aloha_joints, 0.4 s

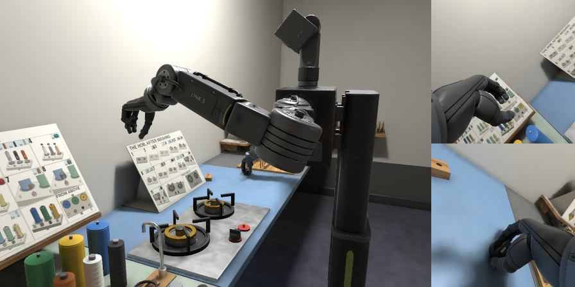R joints 56 84 -101 85 32 -27 90, 405 -592 15, 0 0 -100, 77 -64 0, 31, tips 13 16 104, 20 60 105, 5 60 105, -8 34 55, -18 33 49. L joints 96 102 -74 125 92 -52 11, 440 379 406, 34 -9 -94, -91 24 -35, 22, tips 13 -22 104, 20 -56 105, 5 -56 105, -8 -34 55, -18 -33 50. Torso joints 776. Base. Camera -47 1081 555, 35 -91 -21, -93 -36 0
[1.677, 1.784, -1.296, 2.173, 1.600, -0.903, 0.190, 0.27, 0.013, -0.022, 0.104, 0.020, -0.056, 0.105, 0.005, -0.056, 0.105, -0.008, -0.034, 0.055, -0.018, -0.033, 0.050, 0.979, 1.470, -1.769, 1.481, 0.554, -0.478, 1.572, 0.39, 0.013, 0.016, 0.104, 0.020, 0.060, 0.105, 0.005, 0.060, 0.105, -0.008, 0.034, 0.055, -0.018, 0.033, 0.049, 0.776, 0.000, 0.000, 0.000]

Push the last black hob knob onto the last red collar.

[1.677, 1.785, -1.296, 2.174, 1.600, -0.903, 0.190, 0.27, 0.013, -0.022, 0.104, 0.020, -0.056, 0.105, 0.005, -0.057, 0.105, -0.008, -0.034, 0.055, -0.018, -0.033, 0.050, 1.025, 1.543, -1.733, 1.564, 0.651, -0.534, 1.445, 0.19, 0.015, 0.038, 0.099, 0.019, 0.049, 0.103, 0.004, 0.050, 0.102, -0.008, 0.034, 0.051, -0.017, 0.033, 0.047, 0.776, 0.000, 0.000, 0.000]
